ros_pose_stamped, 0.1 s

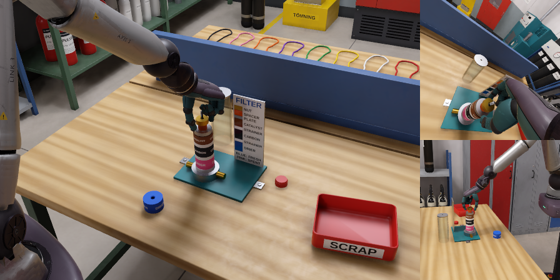R 601 108 173, -2 1 -100, 100 -8 -2, 25, tips 15 19 124, 15 74 125, 6 44 74, -10 40 66, -21 39 59. Base. Camera -23 -532 762, 58 57 -59, 68 -73 -5
pose: {position: {x: 0.6012, y: 0.1081, z: 0.1734}, orientation: {x: -0.735, y: -0.678, z: 0.005, w: 0.009}}
gripper: {position: 0.0250}
thumb: {thumb_x: 0.0149, thumb_y: 0.0190, thumb_z: 0.1241}
index: {index_x: 0.0150, index_y: 0.0744, index_z: 0.1252}
middle: {middle_x: 0.0065, middle_y: 0.0436, middle_z: 0.0743}
ring: {ring_x: -0.0100, ring_y: 0.0404, ring_z: 0.0660}
little: {little_x: -0.0212, little_y: 0.0393, little_z: 0.0592}
base: {forward: 0.0000, left: 0.0000, turn_left: 0.000}

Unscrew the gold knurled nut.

pose: {position: {x: 0.6024, y: 0.1080, z: 0.1769}, orientation: {x: -0.867, y: -0.499, z: 0.001, w: 0.001}}
gripper: {position: 0.0249}
thumb: {thumb_x: 0.0148, thumb_y: 0.0191, thumb_z: 0.1241}
index: {index_x: 0.0150, index_y: 0.0747, index_z: 0.1252}
middle: {middle_x: 0.0065, middle_y: 0.0437, middle_z: 0.0737}
ring: {ring_x: -0.0100, ring_y: 0.0404, ring_z: 0.0662}
little: {little_x: -0.0209, little_y: 0.0394, little_z: 0.0593}
